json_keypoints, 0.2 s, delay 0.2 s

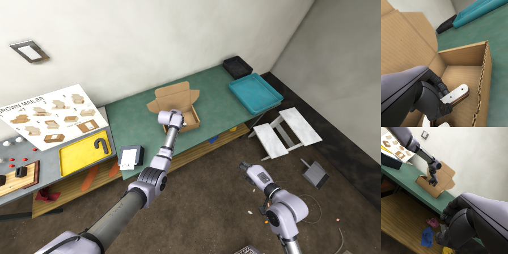R 359 -237 133, 28 20 -94, 77 54 35, 30, tips 15 25 124, 22 69 125, 5 69 125, -11 40 66, -27 38 60. L 662 155 30, 0 0 -100, -98 20 0, 15, tips 14 -29 125, 22 -59 126, 5 -60 125, -12 -43 55, -28 -40 51. Base. Head 8 62. Camera 224 9 803, 47 7 -88, 14 -99 0
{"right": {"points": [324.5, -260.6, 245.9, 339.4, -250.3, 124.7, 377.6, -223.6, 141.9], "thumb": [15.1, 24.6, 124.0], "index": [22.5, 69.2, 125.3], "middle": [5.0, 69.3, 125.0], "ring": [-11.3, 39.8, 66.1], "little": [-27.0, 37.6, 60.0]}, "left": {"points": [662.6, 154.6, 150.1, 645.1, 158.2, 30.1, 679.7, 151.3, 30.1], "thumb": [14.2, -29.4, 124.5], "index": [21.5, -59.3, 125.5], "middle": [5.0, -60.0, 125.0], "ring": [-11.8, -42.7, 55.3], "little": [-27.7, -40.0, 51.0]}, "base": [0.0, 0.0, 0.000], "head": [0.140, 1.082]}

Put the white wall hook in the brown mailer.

{"right": {"points": [324.7, -260.6, 245.8, 339.6, -250.4, 124.6, 377.9, -223.6, 141.8], "thumb": [15.2, 24.2, 124.0], "index": [22.4, 69.2, 125.2], "middle": [5.0, 69.2, 124.7], "ring": [-11.2, 39.7, 65.4], "little": [-26.9, 37.5, 59.3]}, "left": {"points": [662.6, 154.6, 150.3, 643.3, 158.5, 30.3, 681.5, 150.9, 30.2], "thumb": [14.2, -27.3, 123.8], "index": [21.7, -61.8, 125.7], "middle": [5.0, -62.3, 125.3], "ring": [-11.6, -41.9, 55.8], "little": [-27.5, -40.0, 51.0]}, "base": [0.0, 0.1, 0.000]}
